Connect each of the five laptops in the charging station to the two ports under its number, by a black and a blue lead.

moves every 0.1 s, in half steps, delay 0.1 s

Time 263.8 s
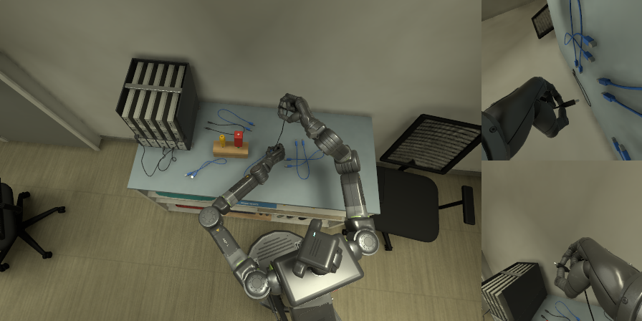C569 R535706380418545535512454588000t518535606i519555608m507545562r490543556l478542551e615761346 L545812389494536593400501493000t517464606i519448607m506457572r490460565l478460559e468789289

Lt501490495i502510494m500500497r500500497
Lt502489495m500500497r500500497l501499497
Li502510494m500500497r500500497
Lm500500497r500500497l500500498
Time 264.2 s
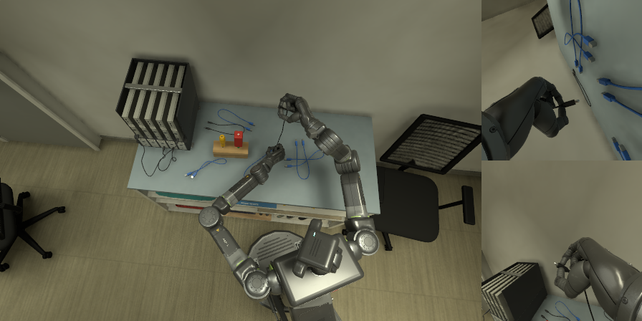C569 R535706380418545535512454588000t518535606i519555608m507545562r490543556l478542551e615761346 L545812389494536593400501493000t517464605i519449607m506456568r490460561l479460555e468789289

Li502511494m500500497r500500497l500500498
Li502511493m500500497l500500498
Lt501489494m500500497r500499498l500499498
hold
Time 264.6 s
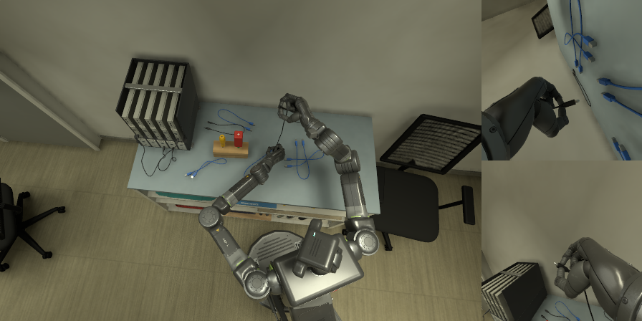C569 R535706380418545535512454588000t518535606i519555608m507545562r490543556l478542551e615761346 L545812389494536593400501493000t517464605i520449608m506456564r490460558l479459553e468789289

hold
Lm500499499r499499499l500499498
Rt500508497
hold
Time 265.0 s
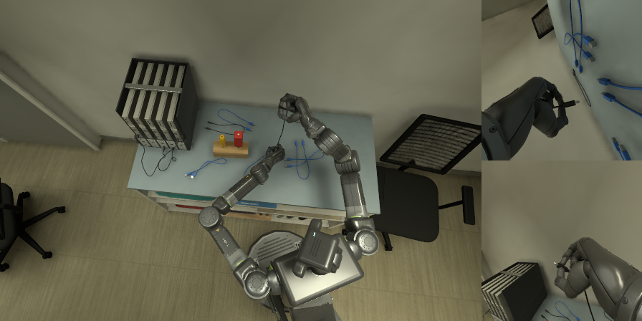C569 R535706380418545535512454588000t517535606i519555608m507545562r490543556l478542551e615761346 L545812389494536593400501493000t517463605i520449608m506455563r490459557l478458551e468789289

Lt502489495r500499499
R504502500t500505498i501494497 L500496496496498500500
R518518505e521516502 L503490490487494495500
R534540513497500501500i501494496e541536504 L506482485476486490500
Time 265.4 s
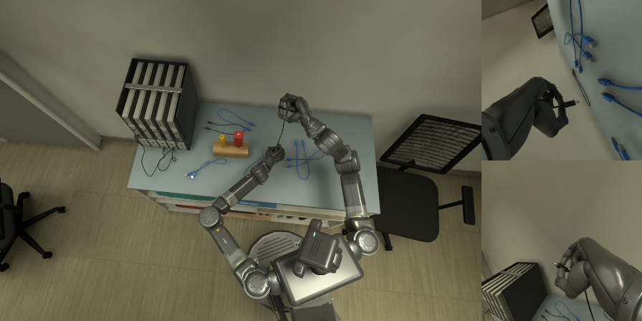C569 R535707381418546535512454588000t517534607i519555608m507545562r490543556l478542551e616762346 L545811388493539592400501492000t517463605i520449608m506455563r490458556l478458551e468788289

R553564524493498501500 L508476481466480484500
R567582531491496500500 L509472480459476483500
R572592534491496500500 L507470479456474481500
R569598532491498500500 L508470477456474481500
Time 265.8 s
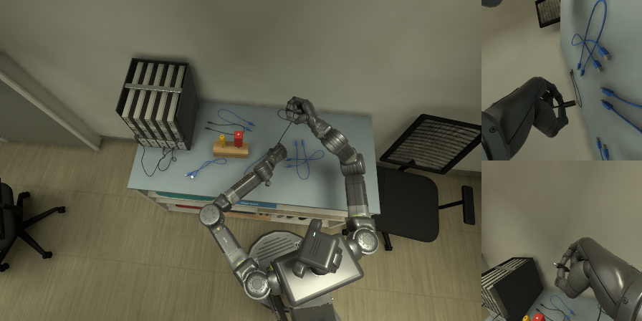C569 R549724387417547531511460591000t517534607i519555608m507545562r490543556l478542551e629775346 L547807383485565575404509473000t517463605i520449608m506455563r490458556l478458551e470783292

R562602529490498502500 L505470478456474481500
R555606525490496502500 L502472479458476482500
R547612523488496501500e572576463 L502472479456474481500
R540614519488496501500 L504474480456474481500
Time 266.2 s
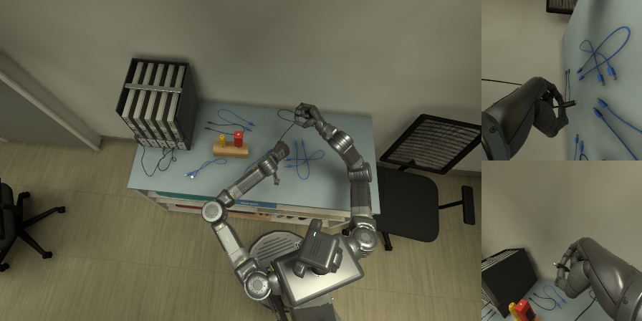C569 R559745392416548526509466594000t517534607i519555608m507545562r490543556l478542551e643791341 L547803379484585550411510455000t517463605i520449608m506455563r490458556l478458551e474777295

R533618515488496501500 L504474480458474482500e523466517
R527622512484496500500 L501474480456474481500
R520622506476496503500 L500474479456474481500
R509614496466498504500 L485474476458470477500
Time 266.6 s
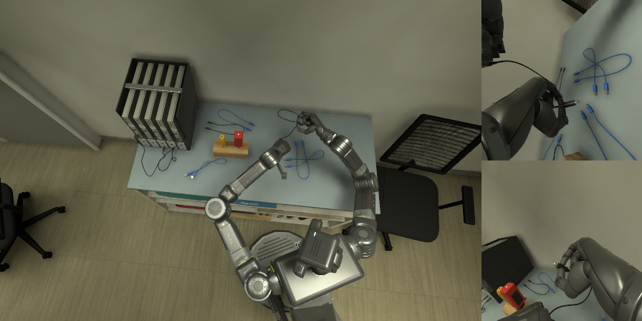C569 R564769394415550517507479597000t517534607i519555608m507545562r490543556l478542551e652803332 L548799374490597521422505438000t517463605i520449608m506455563r490458556l478458551e478772298

R493598483451500508500 L450474471469462472500
R479572471440502511500t501507497i501493496m500500501 L407474466482454470500
R468552462434502510500t501508496i502492495 L375476463496450469500e396518426
R464544461431504511500t501510495i502491494 L358478460505448469500e388520408
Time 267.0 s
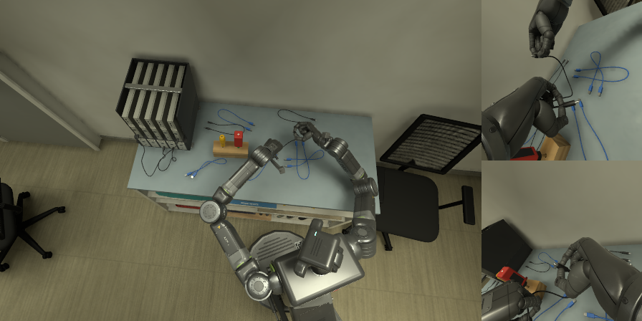C569 R561782390412547501508513599000t517534606i519555608m507545563r490543556l478542551e651808330 L535796369503600509442509419000t517463605i520449608m506455563r490458556l478458551e466773291

R466538462434504510500t501511495i502490494e469502511 L354480458509448471500
R470536463435504511500t502511495e470506509 L354480458511448472500
R476526469451502508500t501508497i501492495 L360480461510450473500
R483522477463500505500t501505498i500494496m500500499 L368482463509452475500
